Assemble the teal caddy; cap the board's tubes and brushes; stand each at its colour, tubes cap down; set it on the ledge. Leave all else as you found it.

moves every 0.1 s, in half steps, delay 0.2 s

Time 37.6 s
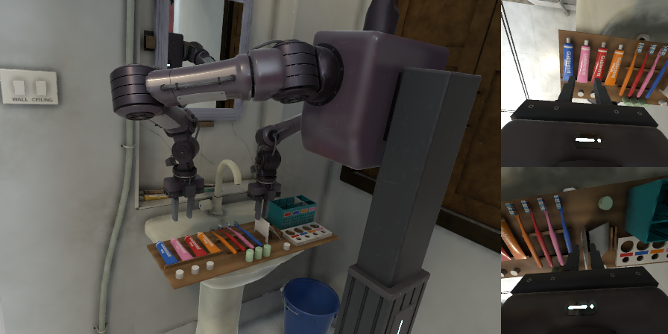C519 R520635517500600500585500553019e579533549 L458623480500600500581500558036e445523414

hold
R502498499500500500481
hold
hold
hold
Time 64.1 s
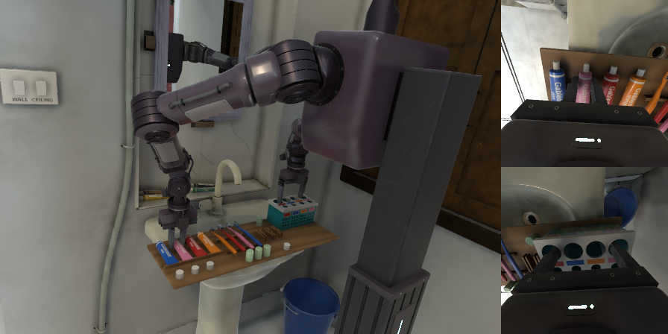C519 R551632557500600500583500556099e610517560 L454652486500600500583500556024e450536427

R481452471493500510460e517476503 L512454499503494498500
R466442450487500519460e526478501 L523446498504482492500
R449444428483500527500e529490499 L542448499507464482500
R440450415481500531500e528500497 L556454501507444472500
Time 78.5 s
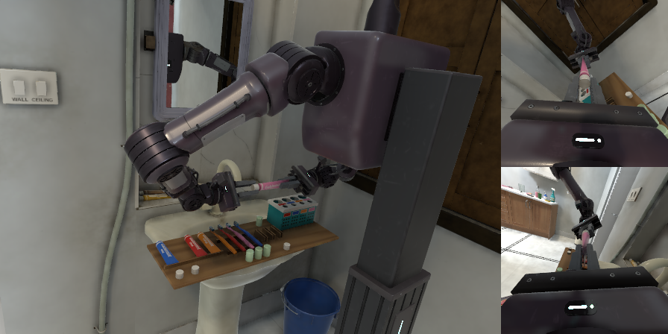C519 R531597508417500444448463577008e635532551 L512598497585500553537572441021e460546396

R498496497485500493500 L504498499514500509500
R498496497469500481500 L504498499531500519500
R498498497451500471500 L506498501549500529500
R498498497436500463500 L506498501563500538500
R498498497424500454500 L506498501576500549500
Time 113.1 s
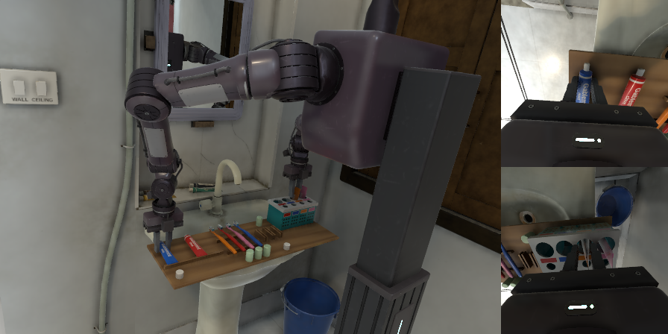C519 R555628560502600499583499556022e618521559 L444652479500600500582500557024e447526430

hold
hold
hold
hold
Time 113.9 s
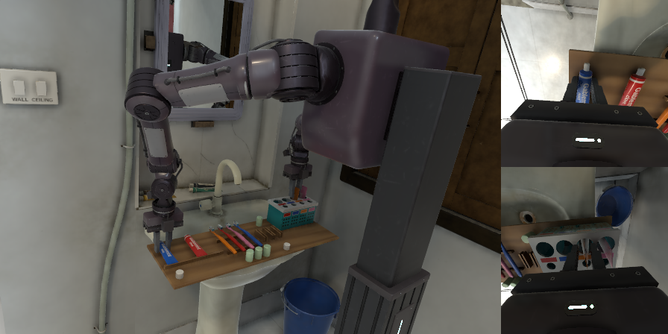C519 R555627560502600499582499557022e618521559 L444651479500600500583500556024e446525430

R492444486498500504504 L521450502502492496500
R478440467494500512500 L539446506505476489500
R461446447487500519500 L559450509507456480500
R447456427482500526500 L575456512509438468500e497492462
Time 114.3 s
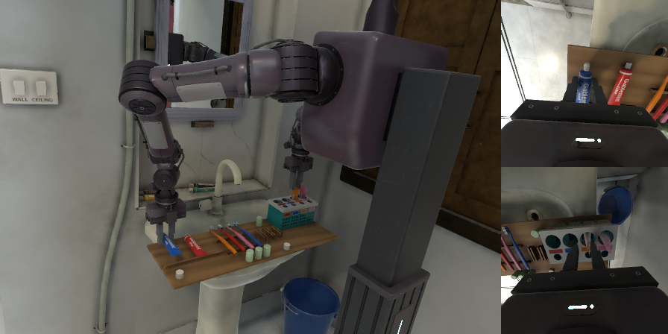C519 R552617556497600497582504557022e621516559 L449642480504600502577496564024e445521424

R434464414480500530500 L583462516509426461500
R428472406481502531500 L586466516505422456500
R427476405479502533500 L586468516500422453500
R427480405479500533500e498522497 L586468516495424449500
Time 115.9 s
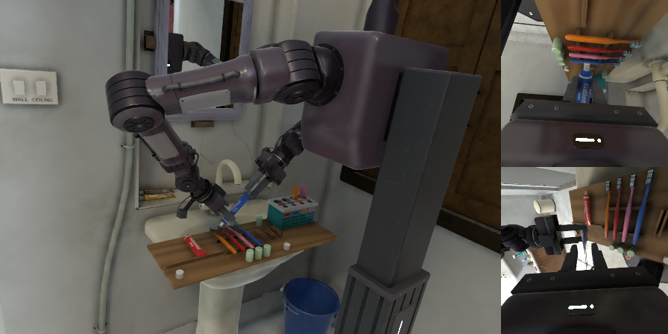C519 R507604499442571460558570541026e615535555 L494623490559571540444500583024e448526403

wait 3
R506498501
hold
R503500500498500501500
R502500499
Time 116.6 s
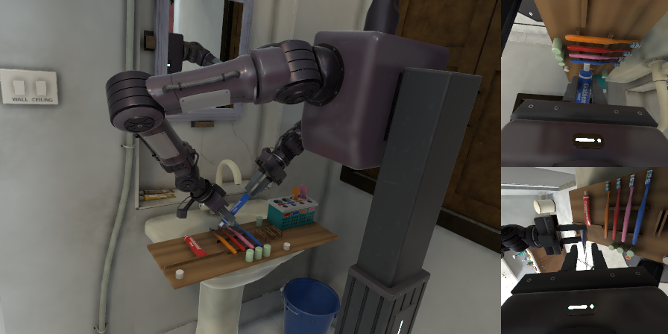C519 R508604499442571460558570541026e615534555 L494623490558571540444500583024e448526403

hold
hold
R499500496502502499500
R494504492503504500500
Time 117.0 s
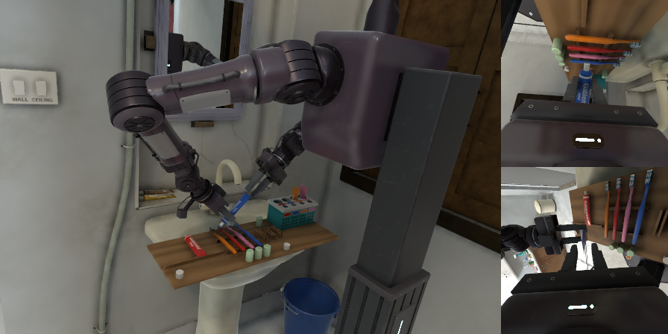C519 R507605499442571460558571540026e615535555 L494623490558571540444500583024e448526403

R488514487501506502500
R480522483
R477526482500502500500e464516494
R478526484
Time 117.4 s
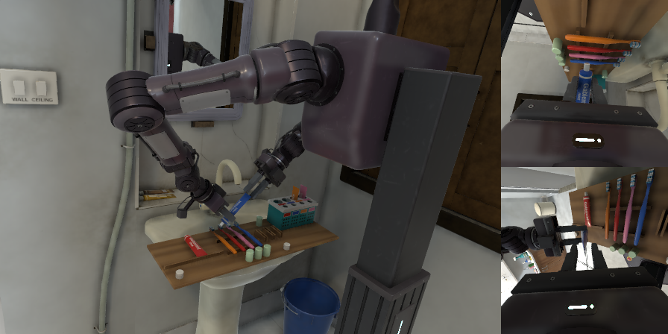C519 R505607497440571462559571539026e612538554 L494623490558571540444500583024e448526403

R485518489
R494510495
hold
hold
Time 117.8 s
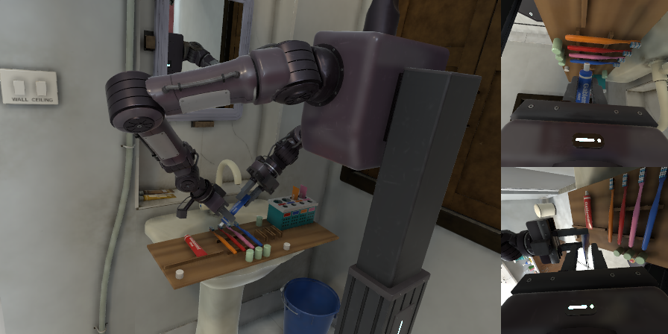C519 R500612494440571462560570538026e607540553 L494623490559571540444500583024e448526403

R503498500501500502482
hold
hold
hold
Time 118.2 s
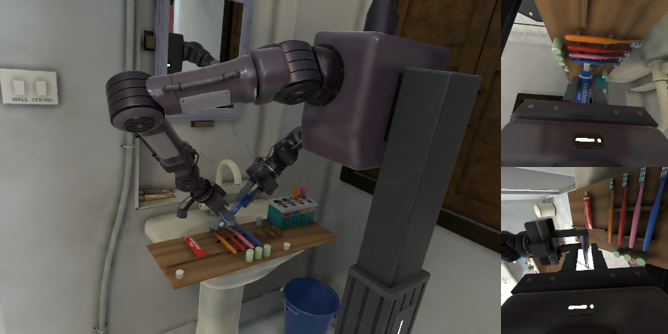C519 R500612494440571463559571539026e607540553 L494623490558571540444500583024e448526403

hold
hold
hold
R503500498500500500497
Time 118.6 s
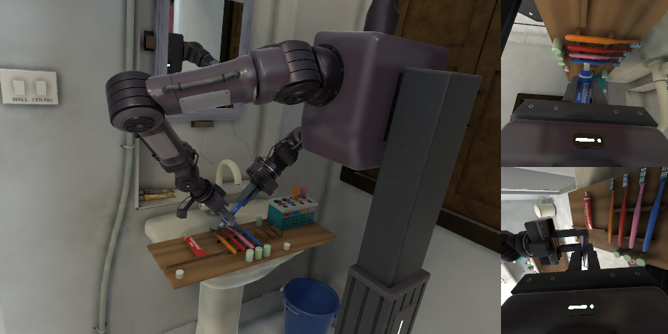C519 R500612494440571463559571539008e607540553 L494623490559571540444500583025e448526403

hold
hold
hold
L503498500500498500510
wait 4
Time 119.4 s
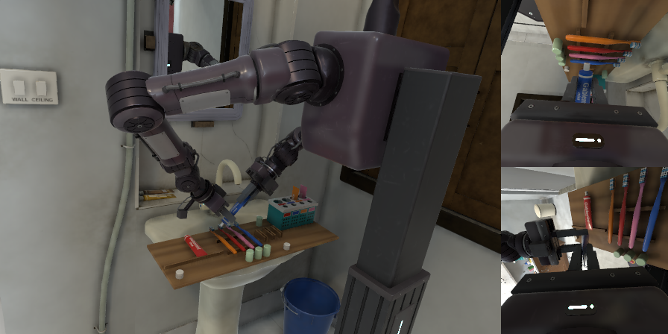C519 R500612494440571463559571539008e607540553 L494623490558571540443500582026e448526403

hold
L500498497
L496492495
R503496500 L490486490
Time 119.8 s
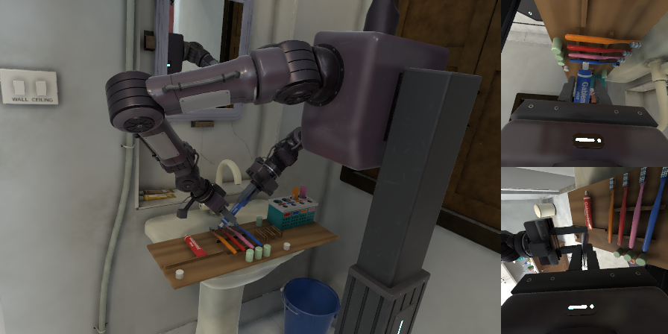C519 R500612494440571463559571539008e607540552 L494623490558571540443500582036e448526403

R504496502 L475478476494496505500
R508492504501500502500 L460474462486490508500
R518484507507492510500 L446490440472480516500
R527476510513480521500 L438512422458468524500
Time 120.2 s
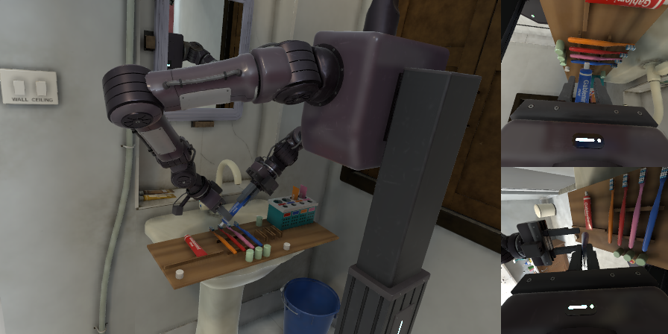C519 R501612494440571463559571539008e608540553 L488619485555574539440503580036e448521397

R536472516521466539500 L436532413450460530500e503478480
R541468519530454555500 L435548409449454535500e501490494
R546470518539450563500 L438560412452452540500e498504507
R545472517544452570500 L444568417460454540500
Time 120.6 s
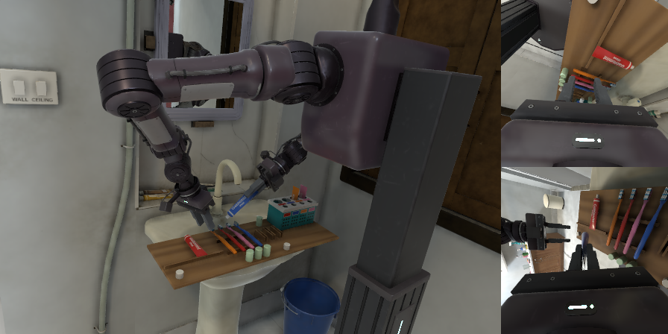C519 R508606498431559458527575561008e620535554 L474625466528594521418512556036e449516391

R547476517547458574500 L454564434471464531500
R549480519550464575500 L470554453479474523500
R550482518551470576500 L485534473489486513500
R549484516551474576500e524498489 L497514490496496505500
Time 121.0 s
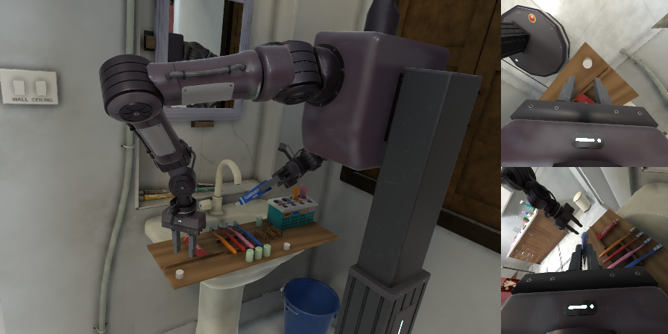C519 R518600502421534450468547582008e634532552 L464639452503600502404502529036e449520395

R549486516552480574500e514502492 L500502497
R546488516547488567500e510508493
R534492510535494551500
R521494505522496533500
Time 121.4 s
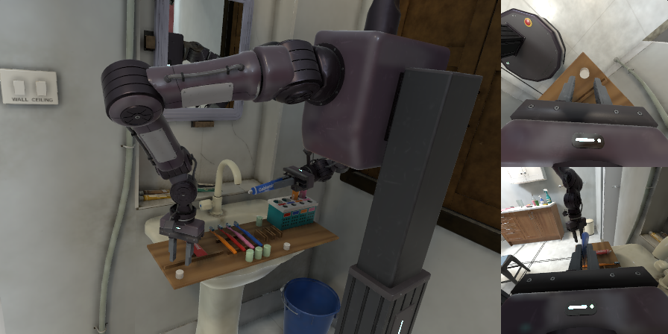C519 R528597506417508445444489582008e639533550 L463641450500600500404500527036e449521396

R511496502509498516500
R504498499
R502498499500500500500
hold
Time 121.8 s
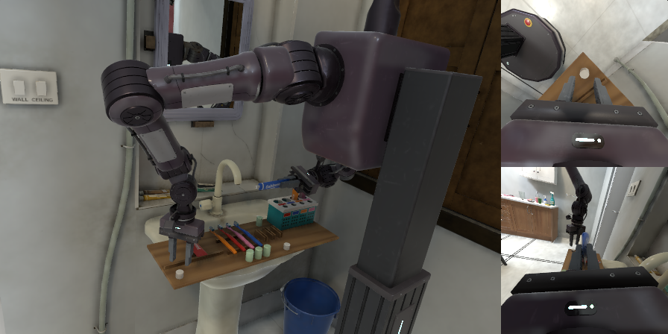C519 R531597507417500444446472580008e639534549 L463641450500600500404500527036e449521396

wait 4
R499498498
hold
hold
hold
L500510500
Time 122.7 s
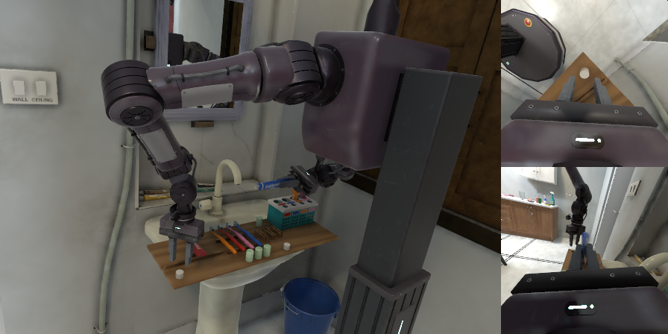C519 R530596507417500444446473580008e639534549 L463641450500600500404500527036e449521396

L501524502
L503540500
L502548499500500503500
L502538499
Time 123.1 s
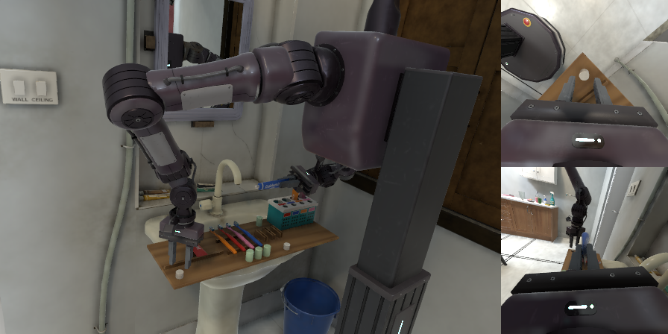C519 R530596507417500444446473580008e639534549 L463646451500600500404500527036e449524398

L502520499
L502508499
hold
L502498499
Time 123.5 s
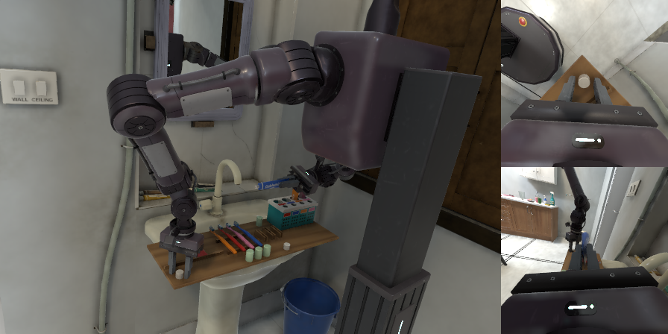C519 R530596507417500444446473580008e639534549 L463652451499600500404499527036e449528401

L502498499500500500464
hold
hold
hold
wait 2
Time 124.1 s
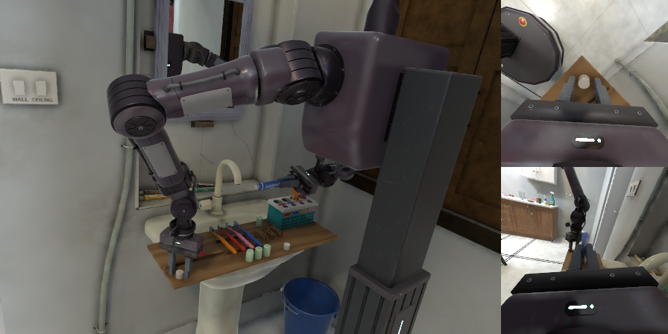C519 R530596507417500444446473580008e639534549 L463652451499600500404499527024e449528401

hold
hold
L502488499
L502474499
L504456502502498499500
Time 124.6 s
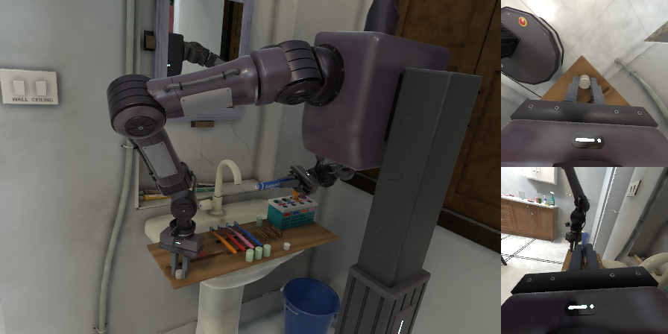C519 R530596507417500444446473580008e639534549 L463652451499600500404500527021e449528401

L510440507504494495500
L519432519508486484500
L530434527511474472500
L540436538515462457500
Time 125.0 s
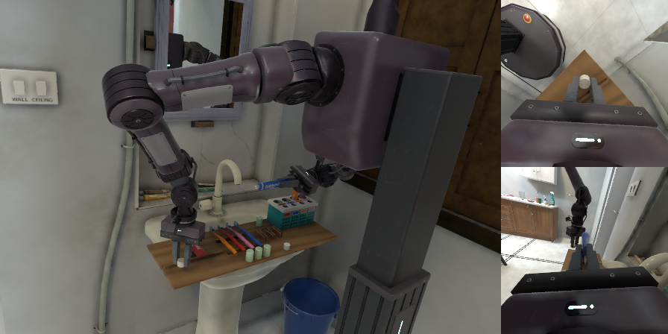C519 R530596507417500444446473580008e639534549 L465639453505600503402504521021e449521395

L548438544519454444500
L550440548515450437500
L551440549512450432500
L554440553507454428500
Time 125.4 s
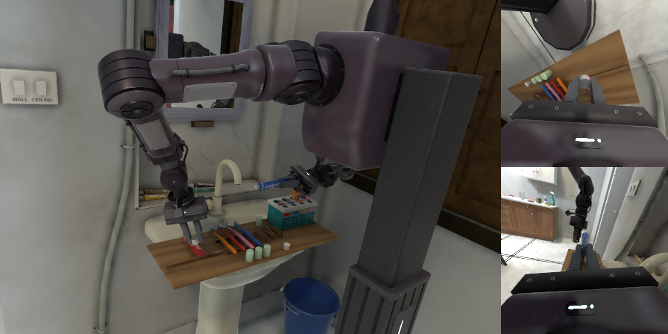C519 R530596507417500444446473580008e639534549 L475626462538590522409541492021e451516388

L555440551503460426500
L554440553499464424500e494516519
L554442550495468422500
L555442551491474420500
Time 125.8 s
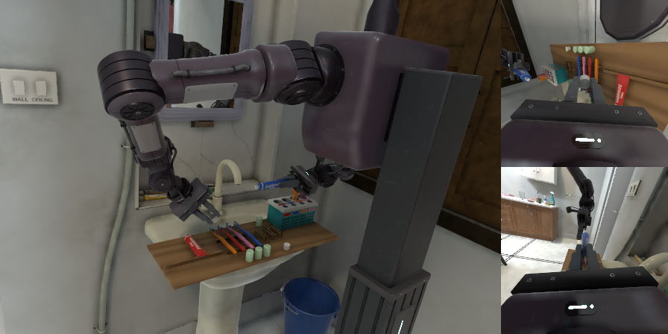C519 R530596507417500444446473580008e639534549 L486613474570558542451582470021e451518389

L556446549488480419500
L553452545489486428500
L551460539491492440500
L539472529493496460500
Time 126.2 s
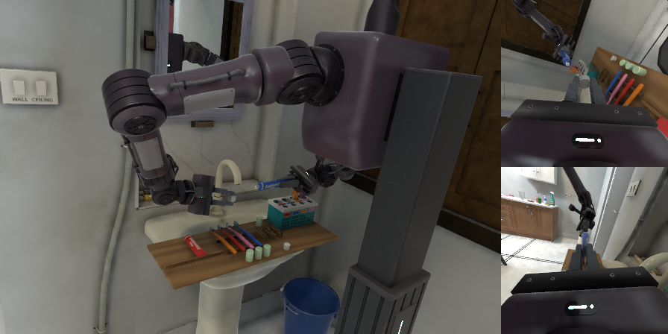C519 R530596507417500444446473580008e639534549 L497601486584515552509591460021e451528395

L525484517497498480500
L512494506
L504498502
L502500499500500500500
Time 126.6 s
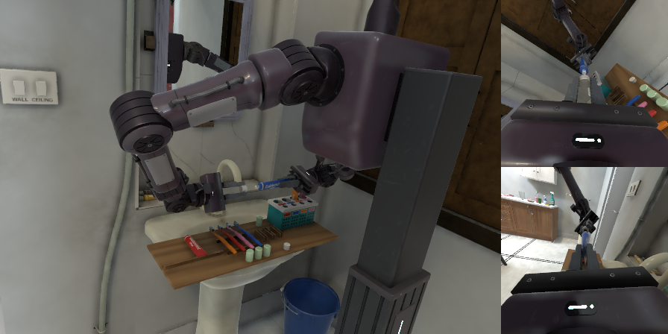C519 R531596507417500444446473580008e639534549 L503597490585499553527587458021e452534397

hold
hold
L502498499
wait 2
L506500501
L512500506500502500500
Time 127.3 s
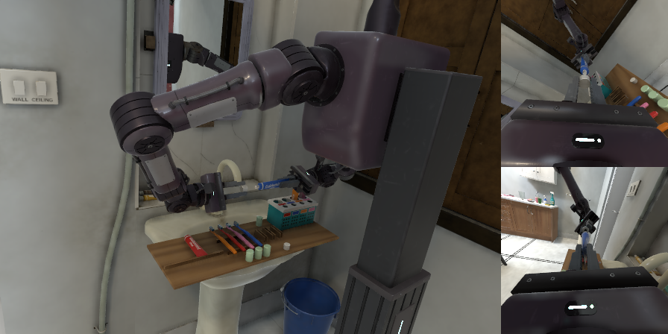C519 R530596507417500444446473580008e639534549 L503597490585499553527586458021e452534397

L521500512
L527500517502502499500
L532498516
L528498514500500500500
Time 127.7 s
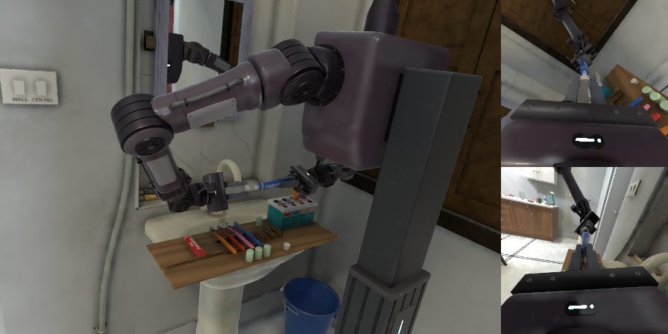C519 R530596507417500444446473580008e639534549 L506597493585499552527586458021e453536399

L524498512
L519498509
L514498505
L510498503
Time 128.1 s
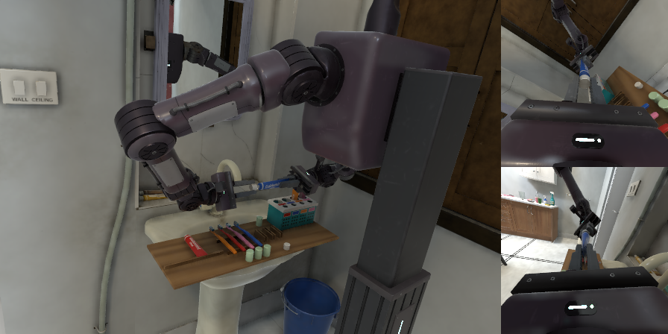C519 R530596507417500444446473580008e639534549 L511597496586498552527586458021e453539401

hold
hold
hold
R499498496487500492500 L504498499514500509500
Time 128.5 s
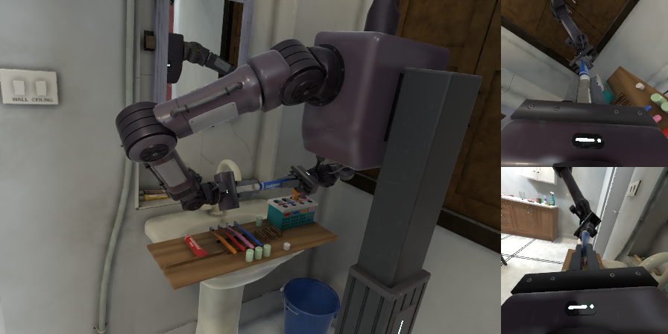C519 R531597507417500444446473580008e639534549 L512597497585498552527586458021e453539401

R499500496470500483500 L504498499531500519500
R499500496450500472500 L506498501549500529500e493492515
R499498496434502461500 L504496502564500537500
R499498496422502455500 L504496502578500545500
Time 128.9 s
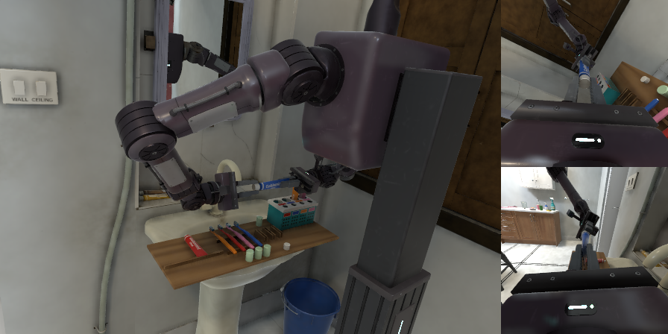C519 R531597507417499444444497583008e640535548 L512597497585499552515596477021e453538402

R499500496414500451500 L506496501587498550500
R499498496410500449500 L504496499591498552500
R498498494409500448500 L504494499591498552500
R498498494409502448500 L504496499591498552500e491488519
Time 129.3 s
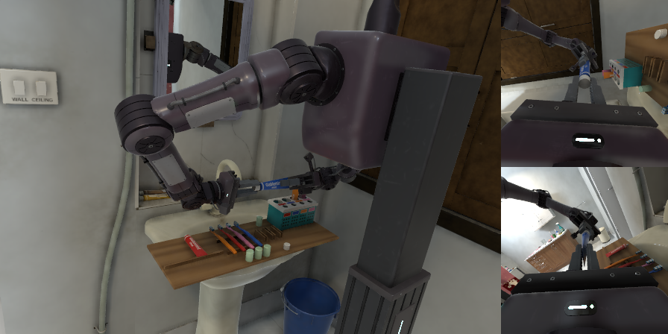C519 R531597508416497447457563564008e643538545 L513597497586499552479590537021e451536404

R499498496411502446500 L506496501591498552500
R499498496409500448500 L506496501591498552500
R501498494409500448500e508506491 L506496501591498552500
R500496493409502448500 L504496499591498552500
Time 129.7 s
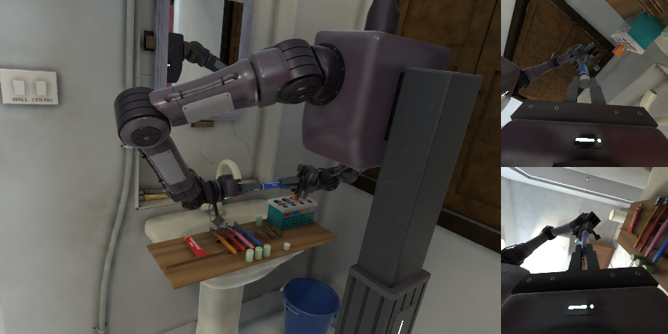C519 R531597508414497450493599507008e647540541 L513597497585499552451534580021e450533406

R500496493409502448500 L504498499591498552500
R499498496410500449500 L504498499591498552500e494492522
R499498496410500449500 L506498501591498552500
R499496496409502448500 L504500502591498552500
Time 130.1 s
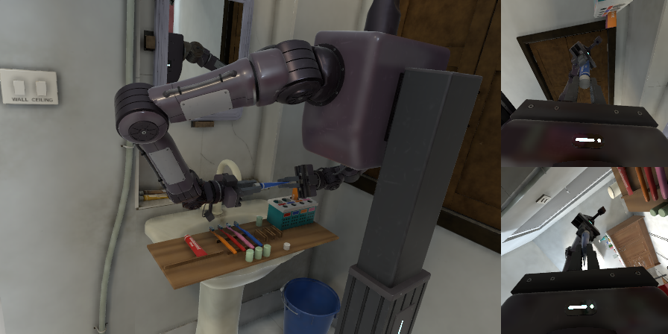C519 R531597507412500452530578445008e650540539 L513596496585499552452457577021e448531409

R498496494409502448500e503498498 L504500499591498552500
R498496494410500449500 L504500499589498554500
R498498497410500449500 L504500499589498554500
R498498497409502448500 L504502499589498554500e500500510
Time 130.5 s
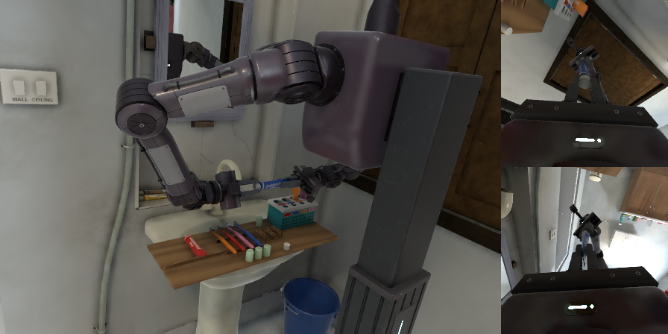C519 R531596507413504452548511413008e651539538 L513596496585498552481406528021e447529413

R498498497409502448500 L504502499589498554500
R498498497410502449500 L504502499588498552500e501504504
R498498497414502451500 L504502499585498552500
R498496497425502456500 L504500499576500546500e501504502
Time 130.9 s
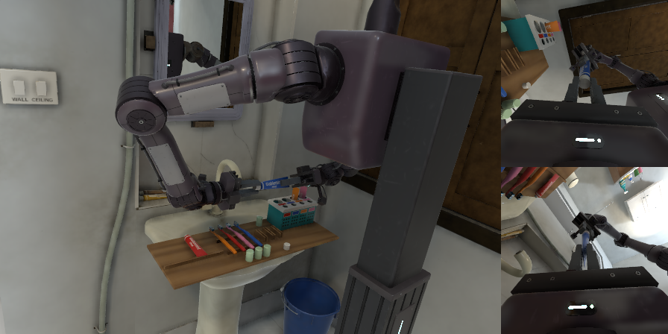C519 R531597507414506449536437431008e652541537 L513597496585498553520409464021e447529414

R496496498434502461500 L504500499567500540500
R498498497445502469500 L504500499554500533500
R498498497457502475500 L504500499542500526500e501502504
R498498497470502483500 L504500499530500517500
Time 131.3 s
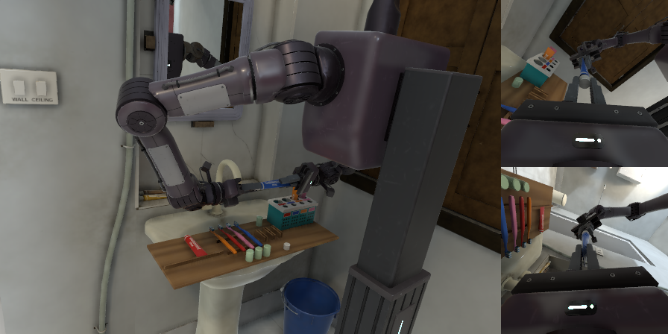C519 R531596507416506447511405471008e652542536 L513597496585498553544447428021e447530415

R498498497480500490500 L504498499521502512500
R498498497488500494500 L504498499513502508500
hold
L504498499504500502500
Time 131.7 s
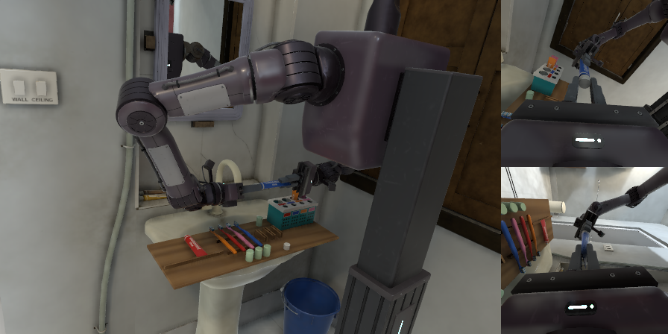C519 R531596507416506446503401485008e652543535 L513597497585498552548462421021e447530415

hold
L504498499504500502513
hold
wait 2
L500498497
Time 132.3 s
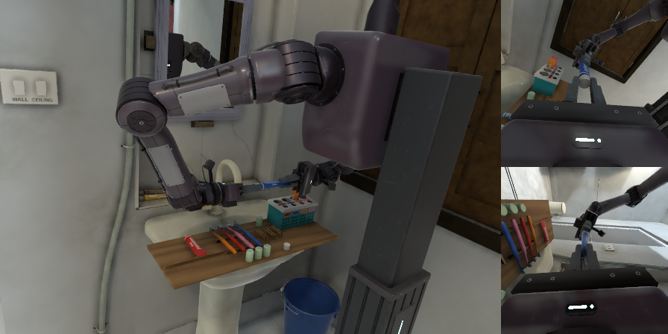C519 R531596507416506446502401486008e652543535 L514597497585498552548463421032e447530415

L492498493
L482502489497500502500
R502498499503500500500 L464510484483500507500e494476475
R503498500508500501500 L450518482467498512503e493464463
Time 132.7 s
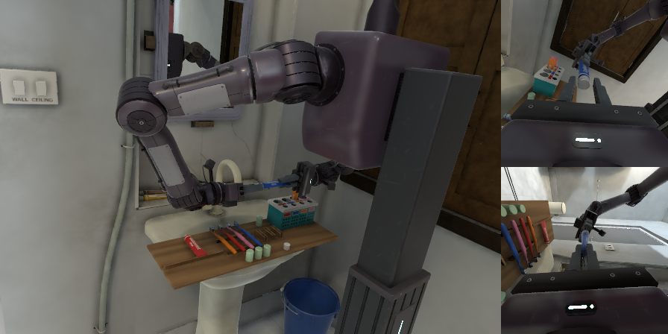C519 R530596507416506446502401486008e652543535 L513597496585498552548464420034e447529414

R508498507527496503500 L442530485448494521500e493454460
R513498515548494504500 L440544492433490527500e494456472
R516498525570488508500 L439550498428484531500e495462489
R516498533586482509500 L440554499428480533500e495472506
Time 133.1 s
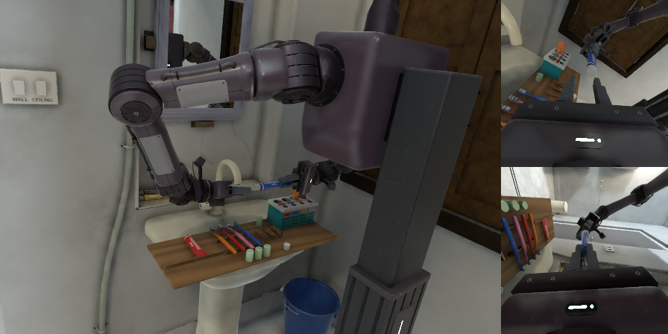C519 R531596508417513446504404472008e653539537 L501603493582524552556447436037e446520406

R516498538592474510500 L438554501430474534500e494478519
R516500538590468508500 L437556499433468537500e493484535
R514500537586462506500 L437556499437464539500e494488549
R514500537585456504500 L438554501441460541500e495496568
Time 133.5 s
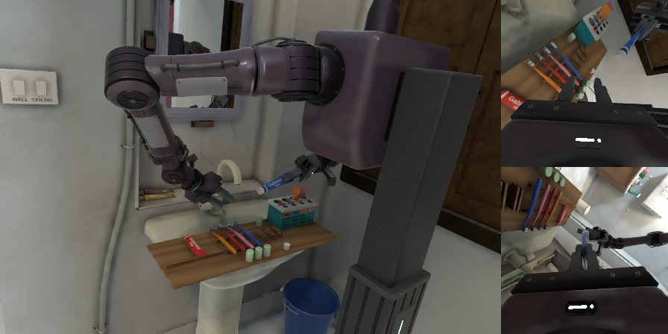C519 R534596516423540450519441422008e655529541 L487615493563567540577439481037e444515409

R517502540583450501500 L440554499446456545500e498500578
R517502540579446499500 L440554499452454546500e504508586
R514500539573440498500 L446556497459456545500e512516593
R514500539568434495500 L454554499468462541500
